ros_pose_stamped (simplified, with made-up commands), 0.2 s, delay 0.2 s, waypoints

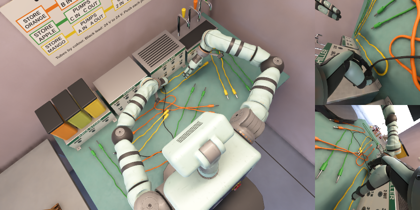R 452 -330 147, 12 1 -99, 0 100 1, 81, tips 13 -10 103, 18 89 104, 3 90 105. L 548 -187 37, 31 -1 -95, 4 100 0, 2, tips 15 -27 91, 16 -47 92, 5 -37 53. Base. Camera 54 115 1104, 36 -17 -92, -64 -76 -10
right_pose: {position: {x: 0.4521, y: -0.3303, z: 0.1471}, orientation: {x: 0.002, y: 0.998, z: 0.006, w: 0.059}}
right_gripper: {position: 0.0806}
right_thumb: {thumb_x: 0.0127, thumb_y: -0.0104, thumb_z: 0.1033}
right_index: {index_x: 0.0178, index_y: 0.0891, index_z: 0.1042}
right_middle: {middle_x: 0.0034, middle_y: 0.0897, middle_z: 0.1052}
left_pose: {position: {x: 0.5477, y: -0.1873, z: 0.0374}, orientation: {x: 0.021, y: 0.987, z: -0.004, w: 0.158}}
left_gripper: {position: 0.0025}
left_thumb: {thumb_x: 0.0146, thumb_y: -0.0271, thumb_z: 0.0905}
left_index: {index_x: 0.0157, index_y: -0.0469, index_z: 0.0918}
left_middle: {middle_x: 0.0054, middle_y: -0.0375, middle_z: 0.0533}
base: {forward: 0.0000, left: 0.0000, turn_left: 0.000}

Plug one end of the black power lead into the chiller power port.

right_pose: {position: {x: 0.4522, y: -0.3292, z: 0.1470}, orientation: {x: 0.002, y: 0.998, z: 0.006, w: 0.061}}
right_thumb: {thumb_x: 0.0126, thumb_y: -0.0103, thumb_z: 0.1033}
right_index: {index_x: 0.0178, index_y: 0.0890, index_z: 0.1043}
right_middle: {middle_x: 0.0034, middle_y: 0.0896, middle_z: 0.1053}
left_pose: {position: {x: 0.5574, y: -0.1850, z: 0.0354}, orientation: {x: 0.009, y: 0.988, z: -0.001, w: 0.153}}
left_gripper: {position: 0.0000}
left_thumb: {thumb_x: 0.0154, thumb_y: -0.0310, thumb_z: 0.0891}
left_index: {index_x: 0.0164, index_y: -0.0429, index_z: 0.0898}
left_middle: {middle_x: 0.0054, middle_y: -0.0375, middle_z: 0.0547}
base: {forward: 0.0005, left: -0.0002, turn_left: 0.000}
